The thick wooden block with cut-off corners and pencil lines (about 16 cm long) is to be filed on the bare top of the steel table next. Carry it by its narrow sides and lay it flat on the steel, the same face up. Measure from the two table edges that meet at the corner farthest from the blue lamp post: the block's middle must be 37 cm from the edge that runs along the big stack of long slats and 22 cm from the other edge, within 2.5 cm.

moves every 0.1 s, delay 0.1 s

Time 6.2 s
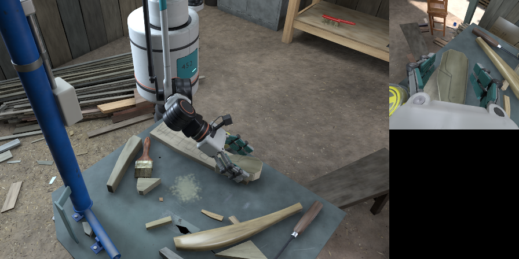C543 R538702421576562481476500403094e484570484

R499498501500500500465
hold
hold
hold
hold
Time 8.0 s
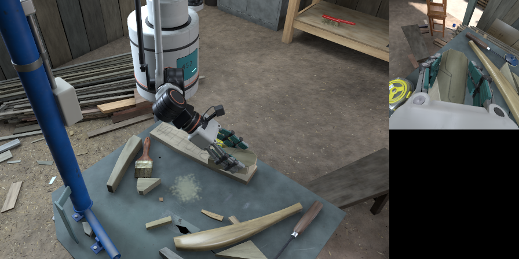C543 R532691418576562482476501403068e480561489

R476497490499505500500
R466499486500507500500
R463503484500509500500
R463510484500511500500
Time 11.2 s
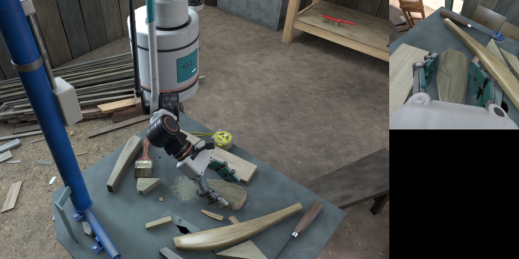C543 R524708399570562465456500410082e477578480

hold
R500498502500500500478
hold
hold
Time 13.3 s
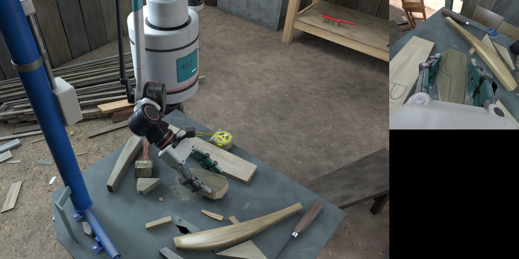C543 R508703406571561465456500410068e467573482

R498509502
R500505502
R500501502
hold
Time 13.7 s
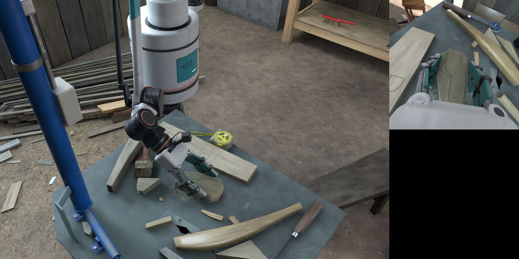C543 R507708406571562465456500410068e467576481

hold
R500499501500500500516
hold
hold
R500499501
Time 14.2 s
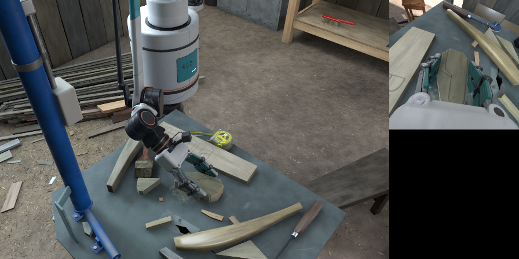C543 R507708406571562465456500410082e467576481

hold
hold
R499493501
R497483502
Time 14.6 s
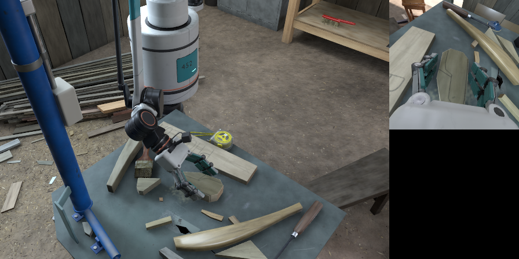C543 R507708406571562465456500410084e467575481

R493472505500500500536
R490464507
R487461508
R484461509
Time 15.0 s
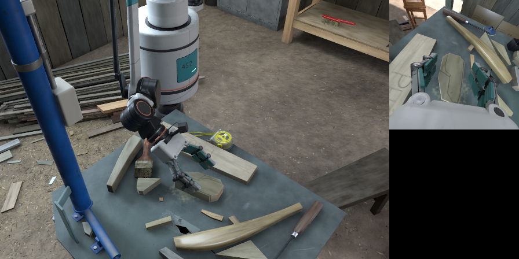C543 R504695408570562465456500410102e465563488

R483465509
R485471509
R489480507
R495490503
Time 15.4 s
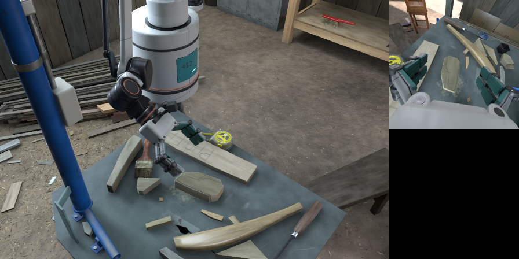C543 R496681412570562465456500410120e462553496

hold
hold
hold
R500498502
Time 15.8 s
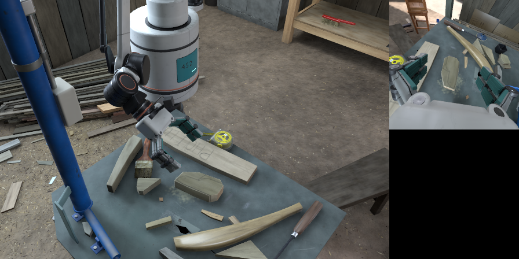C543 R496680412571562465456500410120e461552496

hold
hold
hold
hold
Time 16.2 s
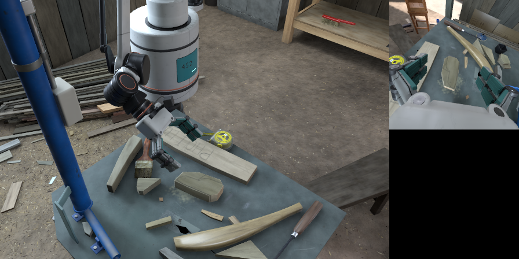C543 R496680412571562465456500410120e461552496

hold
hold
hold
hold
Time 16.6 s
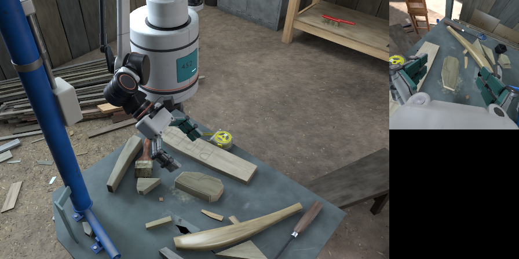C543 R496680412571562465456500410120e461552496

done
